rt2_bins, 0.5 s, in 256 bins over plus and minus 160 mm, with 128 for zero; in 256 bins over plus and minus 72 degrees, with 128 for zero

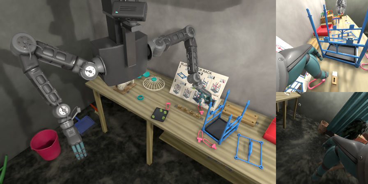R 288 -445 250, 0 0 -100, 100 0 0, 96, tips 15 -12 123, 21 106 124, 4 106 125, -13 107 122. L 357 485 121, 24 -21 -95, -67 -74 0, 31, tips 15 -15 125, 15 -78 126, 6 -44 75, -10 -40 66. Base. Camera 945 -468 1078, -66 40 -63, 54 84 -3

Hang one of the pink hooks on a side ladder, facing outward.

0 128 128 128 128 128 128 0 128 128 128 128 128 128 128 128 128 128 128 128 112 139 82 124 124 142 173 128 128 128 128 128 128 128 128 128 128 128 128 128 128 128
